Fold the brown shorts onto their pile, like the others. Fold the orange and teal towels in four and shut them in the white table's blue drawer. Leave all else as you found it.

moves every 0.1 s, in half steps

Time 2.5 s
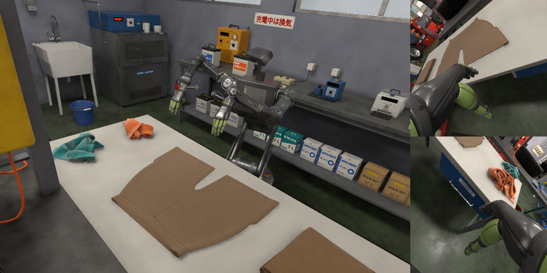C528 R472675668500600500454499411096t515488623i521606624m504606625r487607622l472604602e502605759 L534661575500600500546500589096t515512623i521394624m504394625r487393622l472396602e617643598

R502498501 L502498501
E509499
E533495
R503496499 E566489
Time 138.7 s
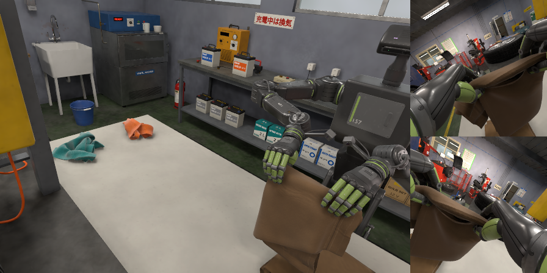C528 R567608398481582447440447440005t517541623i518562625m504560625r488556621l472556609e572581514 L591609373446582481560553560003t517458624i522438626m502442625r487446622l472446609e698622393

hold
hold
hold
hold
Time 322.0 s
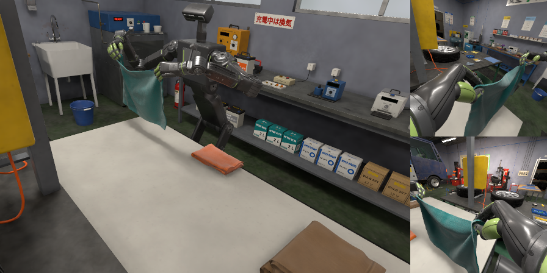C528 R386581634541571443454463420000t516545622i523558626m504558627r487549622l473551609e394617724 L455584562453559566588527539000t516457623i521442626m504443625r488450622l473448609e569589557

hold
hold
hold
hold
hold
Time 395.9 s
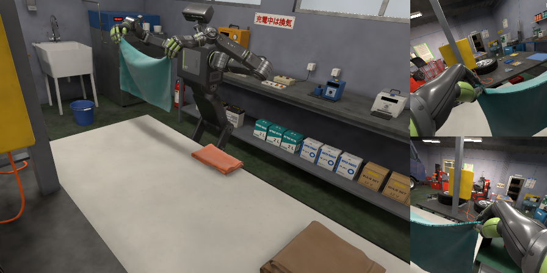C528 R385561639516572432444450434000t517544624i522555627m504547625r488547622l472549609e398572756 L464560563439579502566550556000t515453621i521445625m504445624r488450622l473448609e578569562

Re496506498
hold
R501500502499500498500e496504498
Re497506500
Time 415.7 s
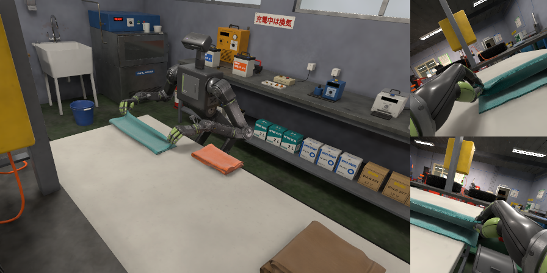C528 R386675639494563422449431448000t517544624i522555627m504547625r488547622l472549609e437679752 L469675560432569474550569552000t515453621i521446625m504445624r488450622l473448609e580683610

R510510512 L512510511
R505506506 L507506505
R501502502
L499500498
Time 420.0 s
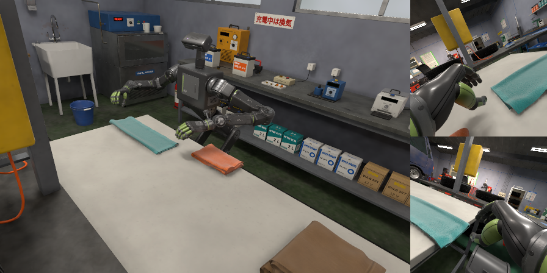C528 R373663651507569428462435434037t515521624i521573626m504573625r488573622l472575609e421660762 L484662549435576490564561547037t515479624i521427625m504427625r488427622l473425609e602640588

R494500492504482505500 L496490495502512493500m500498500r500498500
R491502492502480506500t500498500i500502500m500502500r500502500l500502500 L495488497502516493500t500503500i500497500m500497500r500497500l500498500e495428468
R492502491502480506500 L493488495501516492500i500498500r500498500l500498500e492448473
R495502491502480506500 L496486495502512493500e489476483
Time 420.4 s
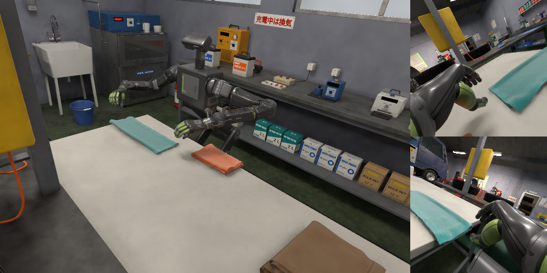C528 R372664649514571431475435428041t514519624i521575626m504575625r488575622l472577609e417662757 L483660548439579497572556540043t515482624i521424625m504424625r487424622l473422609e601627582

R495502494502482506500 L497486497501512494500e492496491
R495504491502480506500t501498500i500501500m500501500r500502500l500502500 L499486496499516493500t500501500i500499500m500499500r500499500l500498500e492502491
R496506488504474505500 L499482496502518490500e487510487
R494506487503472507500t500498500i500502500m500502500r500502500l500502500 L496480495502520490500t500502500i500498500m500498500r500498500l500498500e487506484
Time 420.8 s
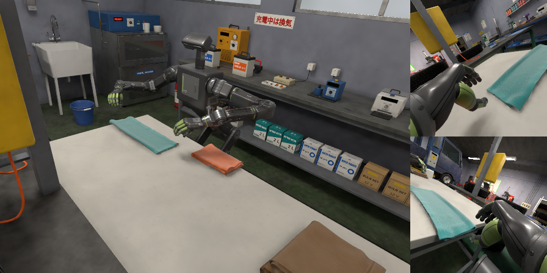C528 R371665648523573436491436424043t515517624i521576626m504576626r488577622l472579609e411662751 L483657547444583505580552532045t515483624i521423625m504423625r487423622l473420609e599627579

R494508487505472509500 L496480495501522489500t500502500i500498500r500498500e484500480
R496508485503472507500t500498500i500502500m500502500r500502500l500502500 L499482496501522489500t500503500i500497500m500497500r500497500l500498500
R496508485503470507500t500498500i500502500m500502500 L498480494501520489500
R497512484502470509500t500497500i500503500m500502500r500502500l501502500 L496482495501522489500t500503500i500497500m500497500r500497500l500497500
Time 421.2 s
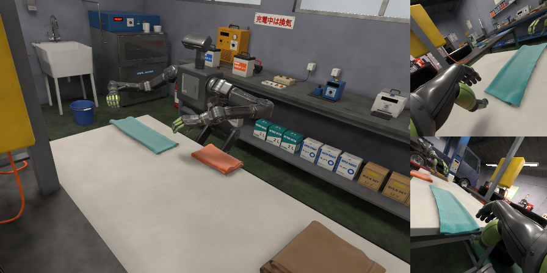C528 R371667645531577444513438422048t515515624i521578626m504579626r488579622l472581610e403662741 L483653547453587515588544518051t515486624i521420625m504420625r487420622l473418609e595625574

R500514484498472510500i500502500m500502500 L497482497498524488500
R503518482496472508500t500497500i500502500m500502500r500503500l500502500 L497480497496526488500t500504500i500496500m500497500r500496500l500496500
R508522478496472508500t500498500r500502500 L496480498496528488500
R511528476495470509500t500498500i500502500m500502500r500502500l500502500 L495480497496526488500t500504500i500496500m500496500r500496500l500497500
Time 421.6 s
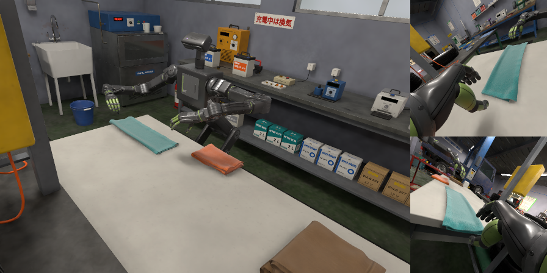C528 R372672641538578449534438429053t515513624i521581626m504581626r488582622l472583610e399663729 L483649546465591521593536498058t515490624i521416625m504417625r487416622l472413609e588616568

R514530473495470509500 L497482497496526488500
R516530472496472508500t500498500i500502500m500502500r500502500l500502500 L496482498497526490500t500503500i500497500m500497500r500497500l500498500
R516530472496474508500 L497482500495524491500
R515526477495478507500t500498500i500502500m500502500r500502500l500501500 L497484500495520491500t500503500i500498500m500498500r500498500l500498499
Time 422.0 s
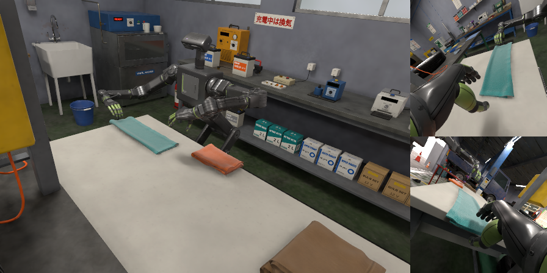C528 R375679635543578455551438441057t515511624i521583626m504583626r487583622l472586609e396665716 L482646545476594523594529479065t515493624i521413625m504414625r487413622l472411609e581607563

R512522483497484505500l500501500 L498488501497516493500
R507514489498490504500 L500492503499510496500
R505504496
L501496502
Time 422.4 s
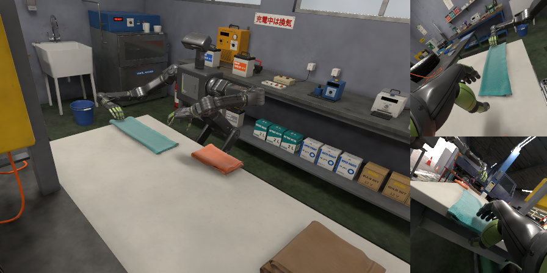C528 R376682632544579457556438445059t515510624i521584626m504584625r487584622l472587609e396665711 L482645545480595524593526473067t515494624i521412625m504412625r487412622l473413610e577604562

hold
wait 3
R501496504 L503498503
hold
hold
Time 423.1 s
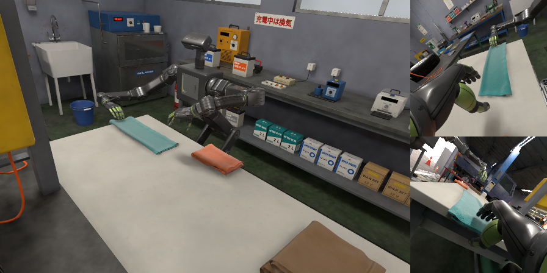C528 R376682633544579457556439445059t515510624i521584626m504584625r487584622l472587609e396665711 L482645545480595524593526474067t515494624i521412625m504412625r487412622l473413610e577604562

hold
R501502502497500497500
R501506502492500493500
R501508502488500489500
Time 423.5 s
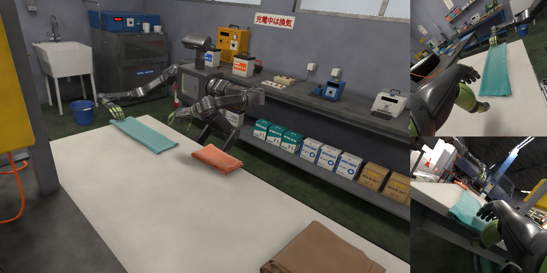C528 R377682633546577455555436446059t515510624i521584626m504584625r487584622l472587609e396666711 L482645545480595524593526474067t515494624i521412625m504412625r487412622l473413610e577604562

R503508500486500486500
R502510499486500486500
R502512499487498487500
R503508500488498489500
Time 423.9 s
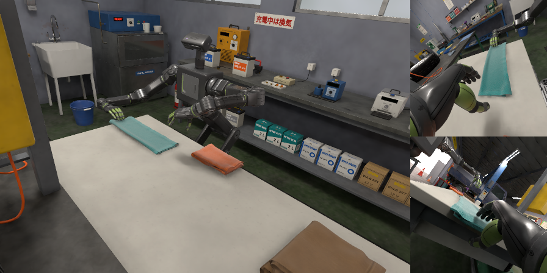C528 R377685632554566448548425454059t515510624i521584626m504584625r487584622l472587609e398668707 L482645545480595524593526474067t515494624i521412625m504412625r487412622l473413610e577604562

R503506500491500492500
R501502502496500495500
R501500502499500498500
hold
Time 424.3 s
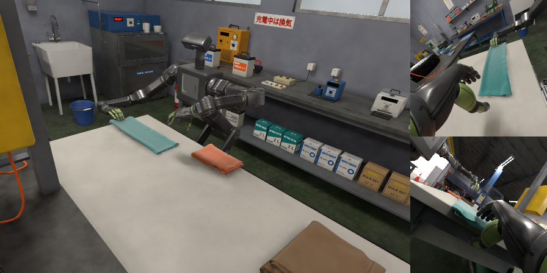C528 R377685632557562445544421457059t515510624i521584626m504584625r487584622l472587609e399669705 L482645545480595524593526474067t515494624i521412625m504412625r487412622l473413610e577604562

hold
hold
R501500502
R500504503
R500506503
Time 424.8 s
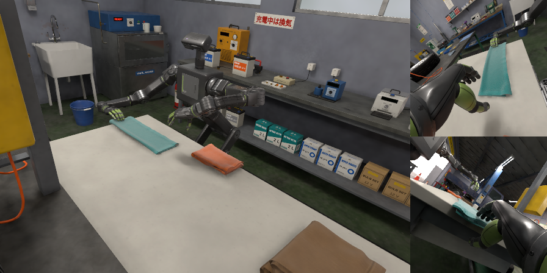C528 R377686632556562445544421457059t515510624i521584626m504584626r487584622l472587609e399669705 L482645545480595524593526474067t515494624i521412625m504412625r487412622l473413610e577604562

R501506502
R501506502
R501508502
Ri500499500
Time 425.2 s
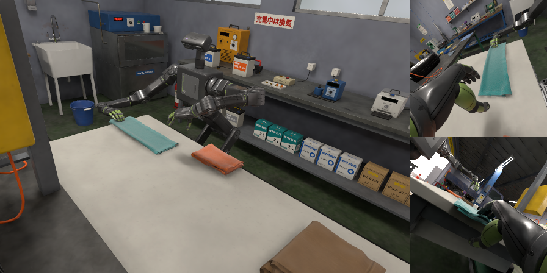C528 R377687632557561445544421457061t515510624i521586626m504586625r487585622l472587609e399669705 L482645545480595524593526474067t515494624i521412625m504412625r487412622l473413610e577604562

R501496502m500498500
R501496502i500497500
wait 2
Rm500498500
hold
Rt500503500r500494500l500495500
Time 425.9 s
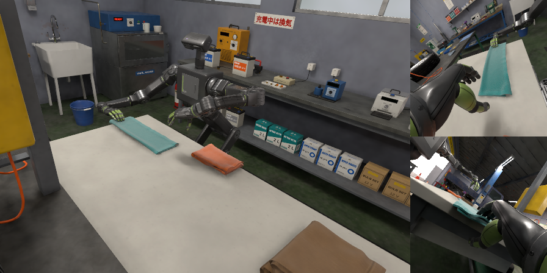C528 R377687632556562445544421457060t515510624i521585626m504585626r487585622l472586610e399669705 L482645545480595524593526474067t515494624i521412625m504412625r487412622l473413610e577604562

R501498502t501516498i499492499m500495499
R501496502t500504500i500495500m500495500r500496500
R500496503t500501500i500498500m500499500r500496500l500497500
R500496503t501511499i500492500m500495500r500495500l500496500
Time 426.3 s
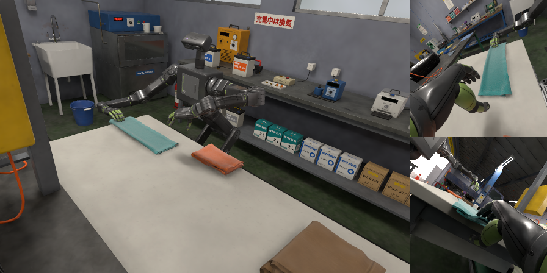C528 R377686632556562445544421457050t515517624i521582625m504582625r487580622l472580610e399669705 L482645545480595524593526474067t515494624i521412625m504412625r487412622l473413610e577604562

R501494502t500501500i500495500r500497500l500498500
R501494502t500500501i500495500m500495500r500495500l500497500
R500496503t499496501i500495500m500495500
R500494503t500502500i500495500m500495500r500495499l500496500
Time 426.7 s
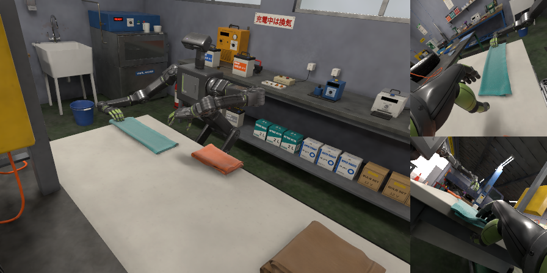C528 R377685632557562445544421457043t515519625i521577626m504577626r487576622l472577610e399669705 L482645545480595524593526474067t515494624i521412625m504412625r487412622l473413610e577604562

R501494502i500495500m500495500
R503494500t500504500i500494500m500494500r500495500l500496500
R503494500t500503500i500494500m500494500r500496500
R503494500t500504500i500493500m500494500r500495500l500495500
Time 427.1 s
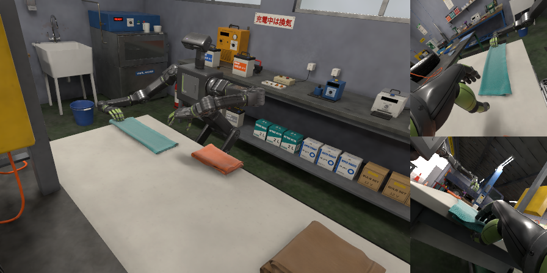C528 R378684631556562445544421457033t515524625i521571626m504572626r487571622l472572610e399669706 L482645545480595524593526474067t515494624i521412625m504412625r487412622l473413610e577604562

R503494500t500505499i500495499m500497499r500494500l500495500
R503494500t502523493i499486496m500492497r500494500l500495500
R502494499t504537485i499479493m500488496r500495500l500496500
R502494499t505537481i499478492m500488496
